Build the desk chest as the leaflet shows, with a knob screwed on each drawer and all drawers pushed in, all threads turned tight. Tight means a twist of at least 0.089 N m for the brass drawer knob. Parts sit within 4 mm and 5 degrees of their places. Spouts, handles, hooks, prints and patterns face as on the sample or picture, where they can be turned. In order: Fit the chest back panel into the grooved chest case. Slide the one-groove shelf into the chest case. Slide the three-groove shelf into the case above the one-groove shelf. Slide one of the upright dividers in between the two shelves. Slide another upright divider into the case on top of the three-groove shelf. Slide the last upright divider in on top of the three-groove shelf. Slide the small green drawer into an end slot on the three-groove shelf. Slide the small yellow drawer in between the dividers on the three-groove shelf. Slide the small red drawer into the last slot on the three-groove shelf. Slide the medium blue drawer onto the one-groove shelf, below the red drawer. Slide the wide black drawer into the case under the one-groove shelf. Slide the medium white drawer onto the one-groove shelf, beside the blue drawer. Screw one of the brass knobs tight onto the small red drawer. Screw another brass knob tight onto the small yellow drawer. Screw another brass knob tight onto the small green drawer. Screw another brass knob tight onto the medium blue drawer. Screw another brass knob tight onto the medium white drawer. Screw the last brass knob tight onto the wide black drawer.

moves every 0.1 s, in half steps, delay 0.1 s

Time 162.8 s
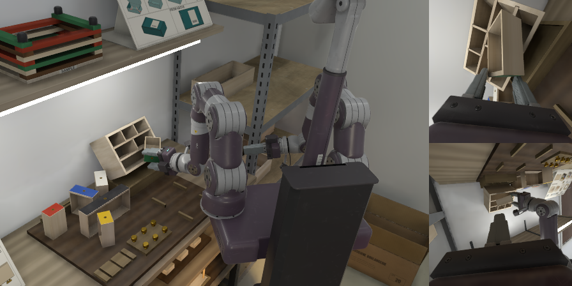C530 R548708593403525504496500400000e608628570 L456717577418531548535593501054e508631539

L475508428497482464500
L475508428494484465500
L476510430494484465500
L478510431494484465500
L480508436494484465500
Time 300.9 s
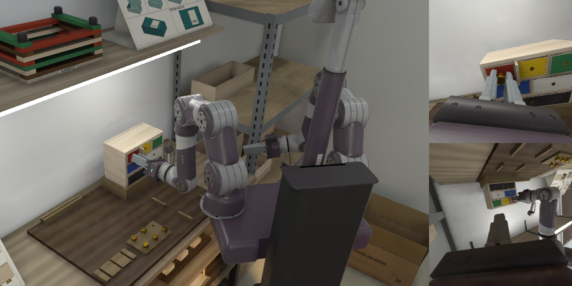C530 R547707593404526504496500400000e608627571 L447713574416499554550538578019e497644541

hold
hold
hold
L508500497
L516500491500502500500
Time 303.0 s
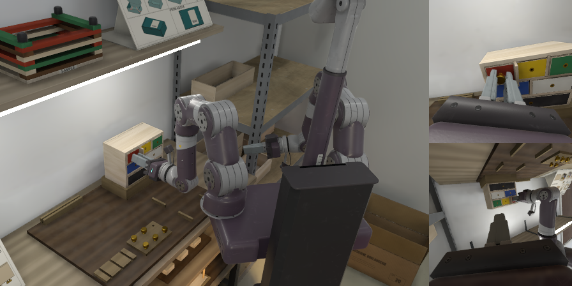C530 R547707593404526504496499400000e608627571 L447713574416499554550535579019e497644541

hold
L502498501462502526500
L503498499424502549500
L503498499409502560500
L503500499407502560500
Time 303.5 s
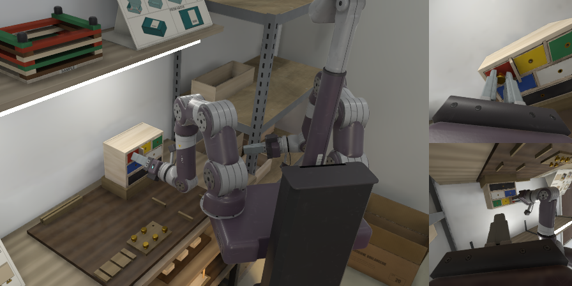C530 R547707593404526504496499400000e608627571 L447713574416499554539569561019e497644542

L503500499405502561500
L503500499405502561500
L503500499406502562500
L503500499405500559500
L503500499405500561500
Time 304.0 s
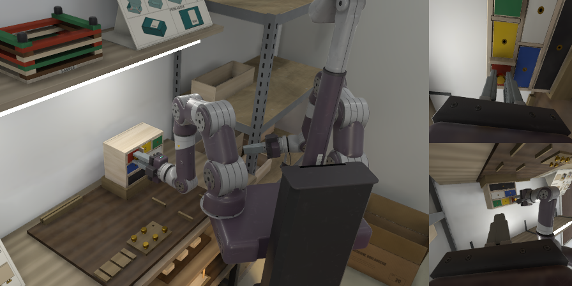C530 R547707593404526504496499400000e608627571 L447713574416498555487598484019e496645543

L501500498405500561500
L501500498405500559500
L501498498405500559500
Re501500498 L501500498405500561500e493498512
L501500498406498562500
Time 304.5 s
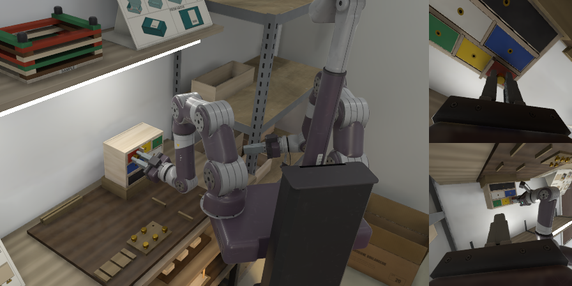C530 R547707593404526504496499400000e608627571 L447713575417499555448535422019e495645545

L501500498406498562500
L501498498405500561500
L501498498405500561500
L501498498406500562500
L501498498406500562500
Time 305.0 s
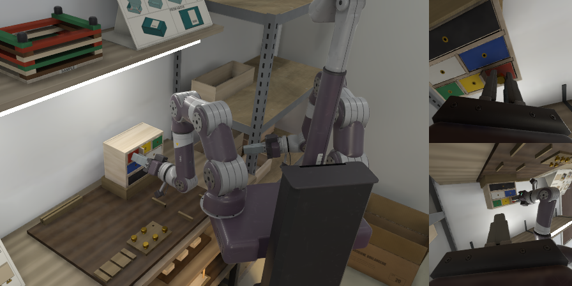C530 R547707593404526504496499400000e608627571 L447713575416500555457439434019e493645547

L501498498408500562500
L501498498407500564500
L501498498407500564500
L501498498406500562500
L501496498406500563500
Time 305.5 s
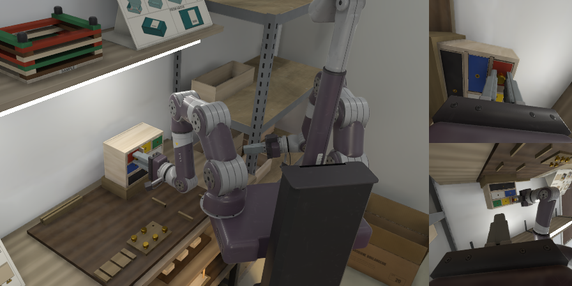C530 R547707593404526504496499400000e608627571 L447713575416499555506400508019e492645549

L503496499406500563500
L503498499408500562500
L503498499407500564500
L501498498413502560500
L503498499444502538500
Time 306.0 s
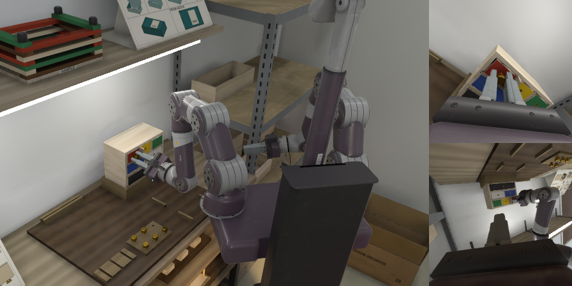C530 R547707593404526504496499400000e608627571 L447713574416499554549455575019e492645550

L503498499
hold
hold
L503498499536500476510
L503498499573500452508
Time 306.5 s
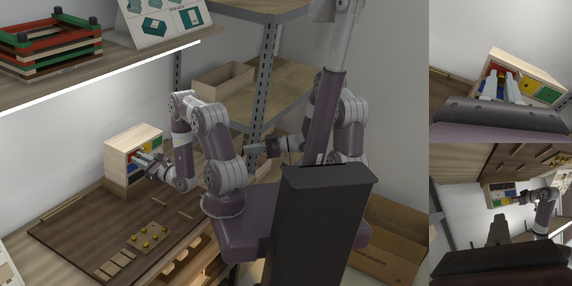C530 R547707593404526504496499400000e608627571 L447713574416499554552472580020e492645550

L503496499594502438500
L501496498594502438500
L501498498594500438500
L501498498594498438500
L501498498594500437500
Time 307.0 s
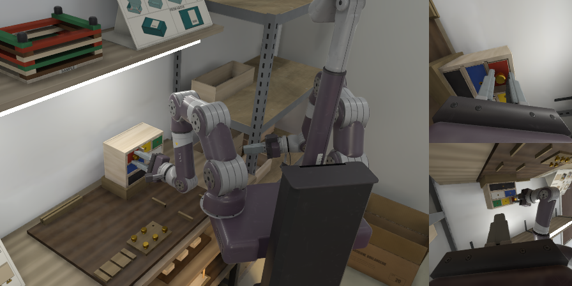C530 R547707593404526504496499400000e608627571 L447713574416499555517405525027e492645549

L501498498594500437500
L501498498594500438500
L503498499594500438500
L503498499594500438500e501500498
L501498496594500438500
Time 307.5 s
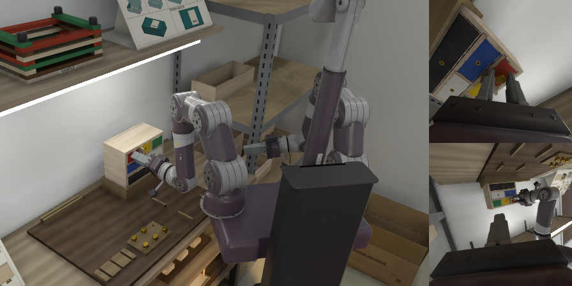C530 R547707593404526504496499400000e608627571 L447713575416499555465424445027e493645547

L501498498594500438500
L501498498594500438500
L501498498594500437500
L501498498594502437500
L503498499594500437500
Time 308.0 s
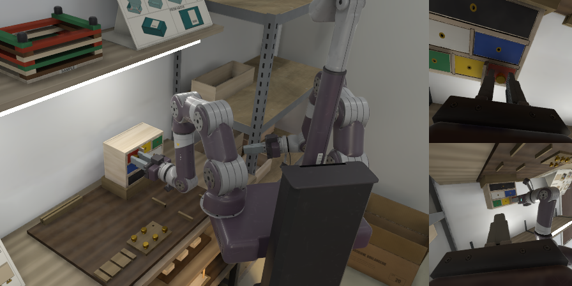C530 R547707593404526504496499400000e608627571 L447713574416499554446516417027e494645546

L503498499594500438500
L501498498594500438500
L501498498594500438500
L501498498594500437500
L501498498594500438500
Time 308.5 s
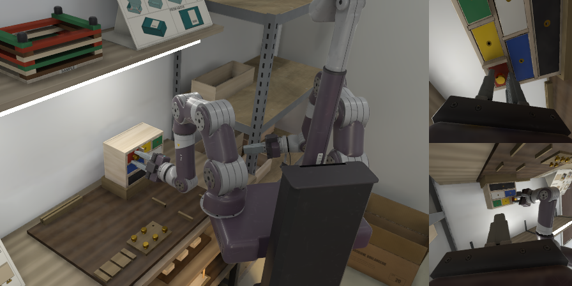C530 R547707593404526504496499400000e608627571 L447713574416500555478592467027e495644544

L501498498594500438500
L501498496594500437500
L501496498594500438500
L501498498594500438500e503502499
L501498498594500438500
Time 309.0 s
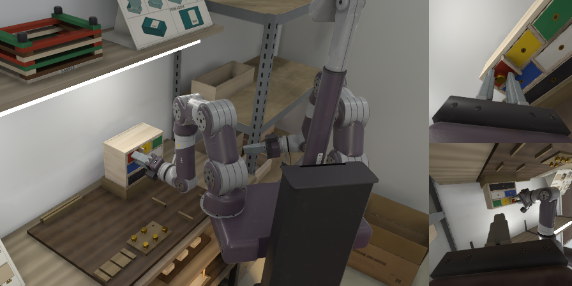C530 R547707593404526504496499400000e608627571 L447713574416500555531582548027e496644542

L501498498582500445490
L503498499520498489500
L503498499450498534500
L503498499412500557500
L501498498406502562500
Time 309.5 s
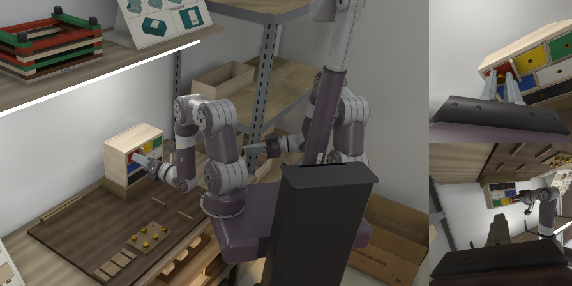C530 R547707593404526504496499400000e608627571 L447713574416499554539569561019e497644542

L501498498406502562500
L501498498406500563500
L501498498406500563500
L501498498406500562500
L503498499406500562500
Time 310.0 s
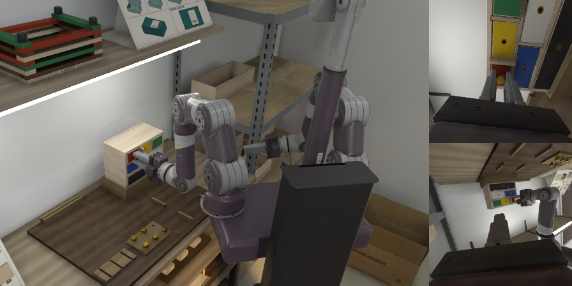C530 R547707593404526504496499400000e608627571 L447713574416499555489598484019e496644543

L503498499406500563500
L501498498406502562500
L501498498406500562500
L501498496406500563500
L503498499406500562500
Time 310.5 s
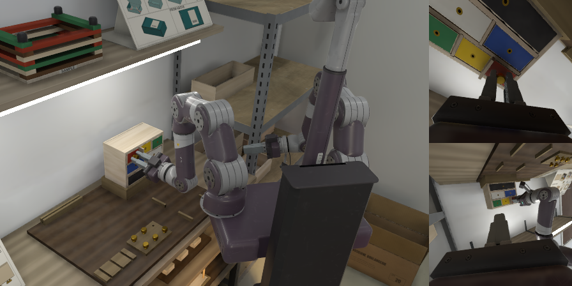C530 R547707593404526504496499400000e608627571 L447713574416499555449534421019e494644545

L503498499406500562500
L501498498406500562500
L501498498406500562500
L501498498406500562500
L501498498406500562500
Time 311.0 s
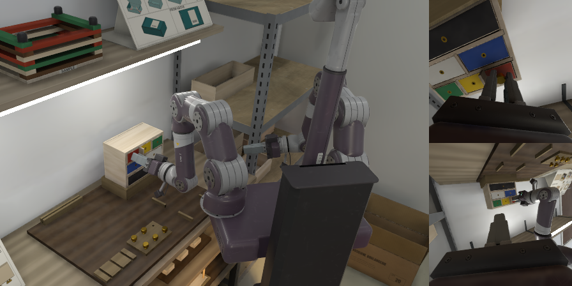C530 R547707593404526504496499400000e608627571 L447713574416499555457439434019e494644547

L501498498406500562500
L501498498406500562500
L503498499408500562500
L503498499406502562500
L501498498406500562500
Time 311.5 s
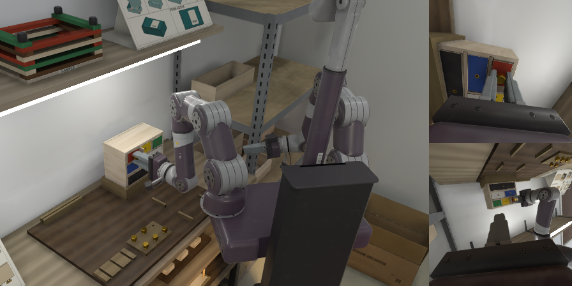C530 R547707593404526504496499400000e608627571 L447713575416499555506401508019e493645548

L501498498406500562500
L501498498406500562500
L503498499406502563500
L501498496414502558500
L501498498444500538500
